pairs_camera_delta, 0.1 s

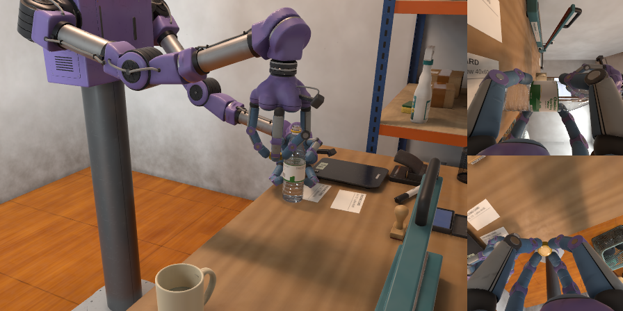R 100 -10 1004, -4 93 36, -99 -9 11, 26, tips 0 -22 179, 22 0 178, 0 23 179, -24 0 179. L 166 36 1172, -16 35 -92, 70 -62 -36, 80, tips 0 51 178, 49 1 177, -1 -49 178, -49 0 178. Camera 530, 0 -94 -35

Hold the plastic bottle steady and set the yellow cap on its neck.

R: position x=+18 y=-31 z=+21 rotation rx=+0.4 ry=-8.3 rz=-3.7 grip=-15 thumb thumb_x=+0 thumb_y=+10 thumb_z=-5 index index_x=-10 index_y=+1 index_z=-5 middle middle_x=+0 middle_y=-15 middle_z=-8 ring ring_x=+13 ring_y=+1 ring_z=-6 | L: position x=+0 y=+0 z=+0 grip=-15 thumb thumb_x=+0 thumb_y=-13 thumb_z=-4 index index_x=-16 index_y=-10 index_z=-5 middle middle_x=+12 middle_y=+14 middle_z=-4 ring ring_x=+14 ring_y=+12 ring_z=-4
